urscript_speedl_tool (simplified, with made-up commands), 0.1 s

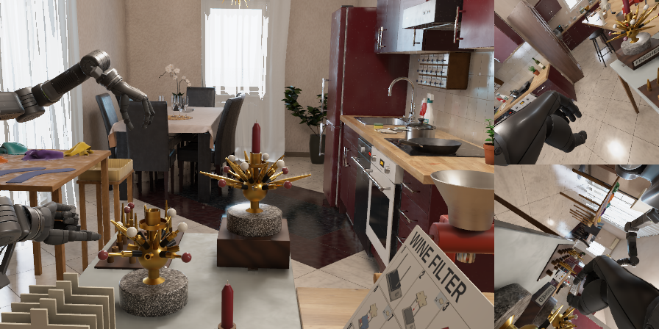R -311 358 994, 83 26 49, -54 17 82, 10, tips 15 29 125, 15 65 126, 6 44 73, -10 41 64, -21 39 59. L -333 206 1575, 9 100 1, -99 9 -9, 26, tips 15 -26 125, 21 -67 125, 4 -67 125, -12 -67 122, -28 -70 109. Base. Camera 1391, 0 20 98, 100 -2 0

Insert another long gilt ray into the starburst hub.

right: speedl(in_tool([0.022, 0.178, 0.130, -0.23, -0.19, -0.15]), a=5)
right: rq_move(230)
right: set_thumb([0.000, 0.000, 0.000])
right: set_index([0.000, 0.000, 0.000])
right: set_middle([0.000, 0.000, 0.000])
right: set_ring([0.000, 0.000, 0.000])
right: set_little([0.000, 0.000, 0.000])
left: speedl(in_tool([0.000, 0.000, 0.000, 0.00, 0.00, 0.00]), a=5)
left: rq_move(187)
left: set_thumb([0.000, 0.000, 0.000])
left: set_index([0.000, 0.000, 0.000])
left: set_middle([0.000, 0.000, 0.000])
left: set_ring([0.000, 0.000, 0.000])
left: set_little([0.000, 0.000, 0.000])
set_base([0.000, 0.000, 0.00])
